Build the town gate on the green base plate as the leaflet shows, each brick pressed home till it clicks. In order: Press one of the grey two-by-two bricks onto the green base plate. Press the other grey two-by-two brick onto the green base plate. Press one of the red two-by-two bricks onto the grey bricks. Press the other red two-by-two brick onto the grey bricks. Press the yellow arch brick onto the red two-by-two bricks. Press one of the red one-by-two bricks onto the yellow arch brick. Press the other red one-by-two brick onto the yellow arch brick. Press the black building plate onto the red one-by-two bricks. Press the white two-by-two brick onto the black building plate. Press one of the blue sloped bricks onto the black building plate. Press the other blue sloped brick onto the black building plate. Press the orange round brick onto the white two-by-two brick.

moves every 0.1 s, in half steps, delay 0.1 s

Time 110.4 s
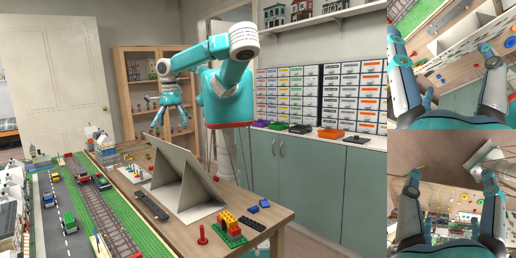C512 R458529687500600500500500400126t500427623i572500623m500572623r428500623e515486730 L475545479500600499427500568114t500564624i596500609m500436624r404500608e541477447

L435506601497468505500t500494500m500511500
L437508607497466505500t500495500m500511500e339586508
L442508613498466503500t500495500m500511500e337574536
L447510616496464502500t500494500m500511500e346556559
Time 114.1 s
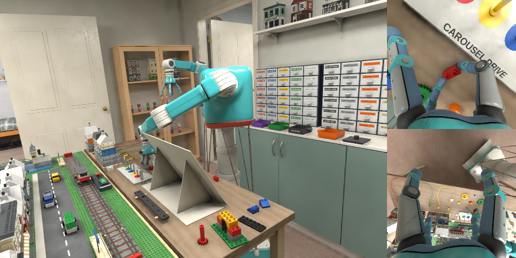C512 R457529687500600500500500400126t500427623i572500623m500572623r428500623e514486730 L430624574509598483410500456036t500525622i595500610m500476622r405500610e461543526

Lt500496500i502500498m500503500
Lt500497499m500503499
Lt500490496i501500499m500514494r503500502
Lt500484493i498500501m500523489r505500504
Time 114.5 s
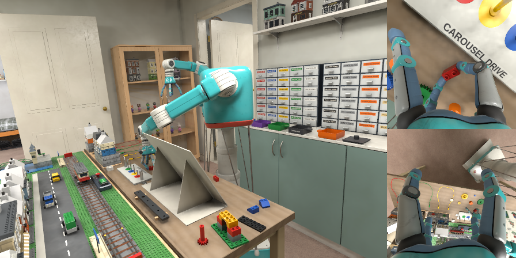C512 R457529687500600500500500400126t500427623i572500623m500572623r428500623e514486730 L430624574509598483410500456031t500522623i593500611m500477623r404500609e461543526

L502496501t500482491i496500503m500525486r505500504
L502484501i496500503m500523487r505500504
L502470501t500481490i497500502m500526485r505500504
L501458498t500479488m500530482r506500504
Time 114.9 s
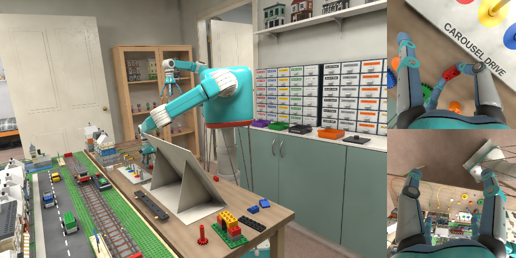C512 R457529687500600500500500400126t500427623i572500623m500572623r428500623e514486730 L430622574509598483410500456026t500520622i586500617m500480622r410500613e461543526

L501452498t500478487m500530481r506500504
L500460500i501500499r506500503
L500472500m500530481r506500503
L502484501500502500500r506500503
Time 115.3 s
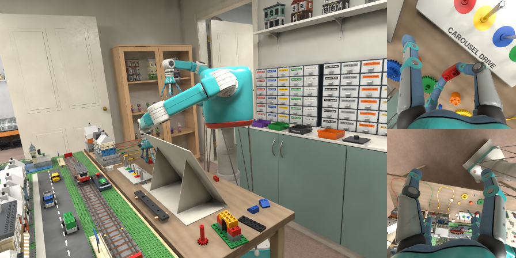C512 R457529687500600500500500400126t500427623i572500623m500572623r428500623e514486730 L430614574509598483410500456025t500519622i582500619m500480622r417500618e459538522

hold
hold
Lr503500502
L499494497
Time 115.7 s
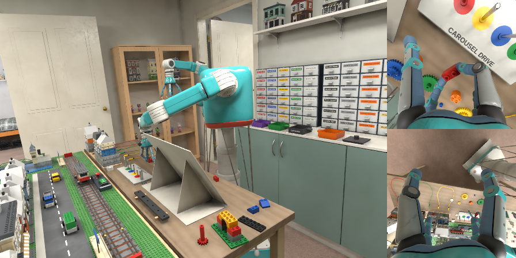C512 R457529687500600500500500400126t500427623i572500623m500572623r428500623e514486730 L430613574508598483410500457025t500519622i581500620m500480622r422500620e458537522

L496476488
L489456473502500501500
L479442452503502502500
L468436429503504502500
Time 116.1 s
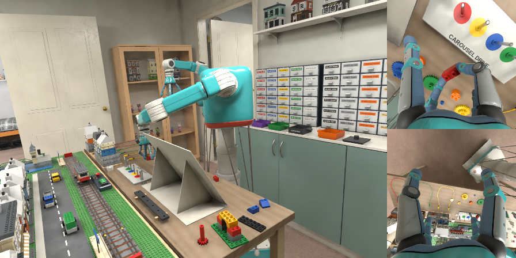C512 R457529687500600500500500400126t500427623i572500623m500572623r428500623e514486730 L428607570508598484410500457025t500519622i581500620m500480622r424500622e457535518

L463438411505506503500
L462446401506508502500
L462458394506506502500
L461466388505506503500
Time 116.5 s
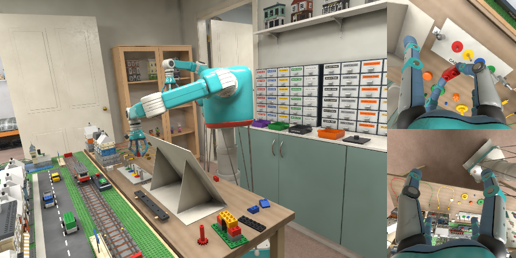C512 R457529687500600500500500400126t500427623i572500623m500572623r428500623e514486730 L420594550505599487408500461025t500519622i581500620m500480622r424500622e457526500

L463476385506506502500
L466482384506506502500
L469488384505506503500
L469488384505506503500
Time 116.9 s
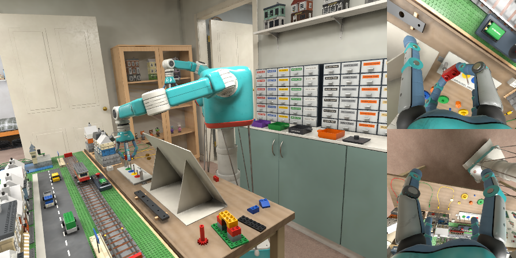C512 R457529687500600500500500400126t500427623i572500623m500572623r428500623e514486730 L412590525503600492406500465025t500519622i581500620m500480622r424500622e462522483

L471490385506506502500
L472488383506506502500
L476484381506508502500
L479478383505508503500
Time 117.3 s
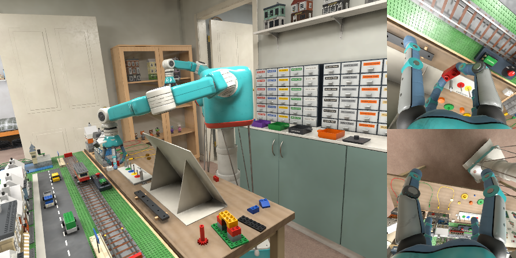C512 R457529687500600500500500400126t500427623i572500623m500572623r428500623e514486730 L406588499501600496405500470025t500519622i581500620m500480622r424500622e469519472

L483472391503506502500
L489468404503504502500
L494474426
L499480447
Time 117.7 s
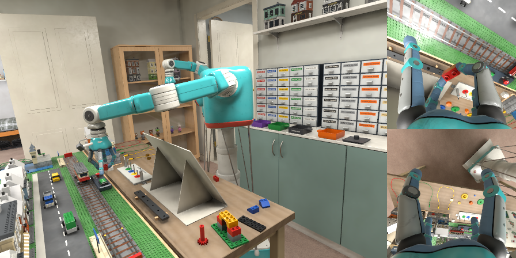C512 R457529687500600500500500400126t500427623i572500623m500572623r428500623e514486730 L402583476499600500404499473025t500519622i581500620m500480622r424500622e473517466

L500488474
L500494493
hold
hold
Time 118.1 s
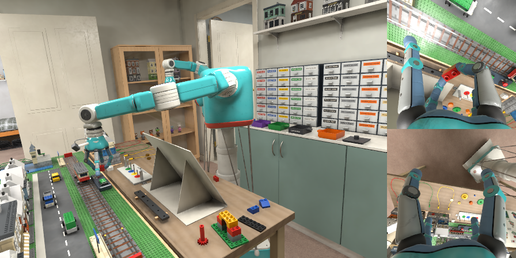C512 R457529687500600500500500400126t500427623i572500623m500572623r428500623e514486730 L402581471499600500404499474025t500519622i581500620m500480622r424500622e474516465

hold
B500500507
B500500518
L503498499501500498500 B500500532
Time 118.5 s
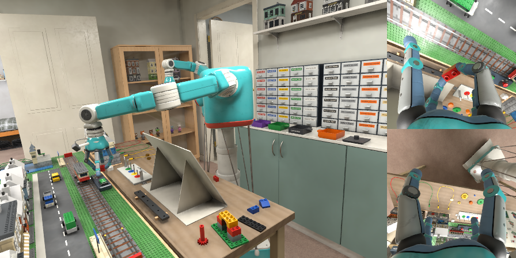C512 R456529686500600500502500400126t500427623i572500623m500572623r428500623e513486730 L403581470499600499404499472025t500519622i581500620m500480622r424500622e474516465

L505496496 B500501544
R499498497 B500503553
L501500498 B500504562
L501500498 B500506569
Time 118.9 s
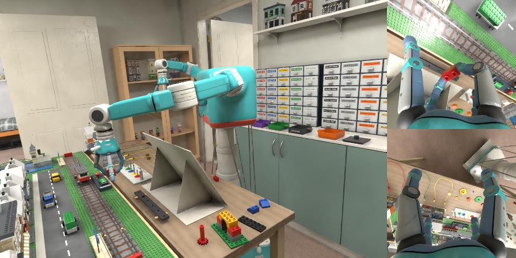C512 R443529675500600500515500401126t500427623i572500623m500572623r428500623e496486727 L421581453500600500408500460025t500519622i581500620m500480622r424500622e489516459

B501508573
B501510573
R498498499 B500512571
B499514565
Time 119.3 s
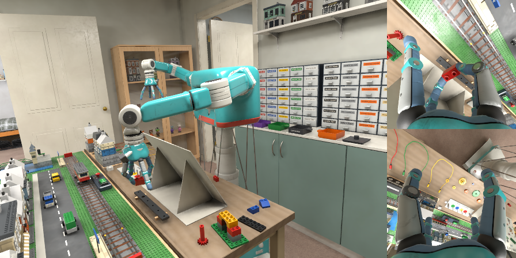C512 R425529652500600500537500407126t500427623i572500623m500572623r428500623e465486716 L453581431500600500420500440025t500519622i581500620m500480622r424500622e518516453

B498517558
B498520549
B497522542
B496523531
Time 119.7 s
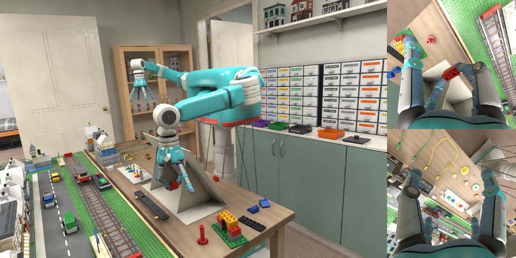C512 R413529632500600500553500415126t500427623i572500623m500572623r428500623e441486701 L481581420500600500432500427025t500519622i581500620m500480622r424500622e542516452

L498496503 B496525523
hold
R505496503
hold
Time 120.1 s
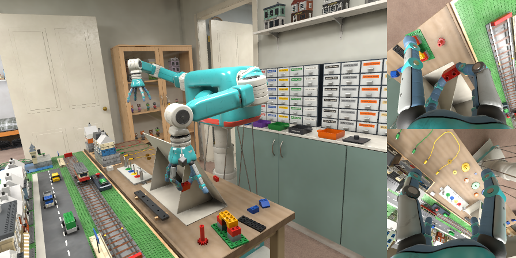C512 R412529628500600500556500417126t500427623i572500623m500572623r428500623e434486696 L487581418500600500435500424025t500519622i581500620m500480622r424500622e550516454

L499496502
hold
hold
hold
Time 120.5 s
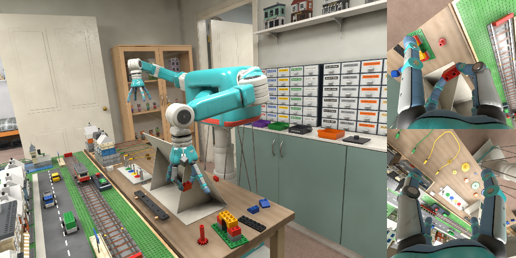C512 R412529627500600500557500418126t500427623i572500623m500572623r428500623e434486696 L488581418500600500435500424025t500519622i581500620m500480622r424500622e551516454

hold
hold
hold
L518512495498504499500 B500500500
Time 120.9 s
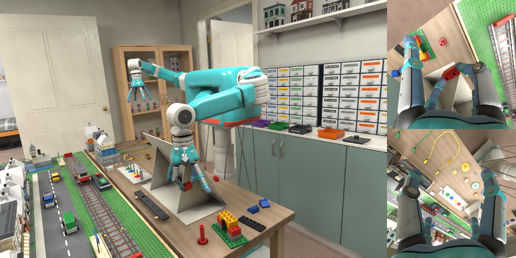C512 R412529627500600500557500418126t500427623i572500623m500572623r428500623e434486695 L489581418500600500436500424025t500519622i581500620m500480622r424500622e551516454

L533530490495508497500
L553546492492512494500
L563552506490518493500
L578548530488522490500
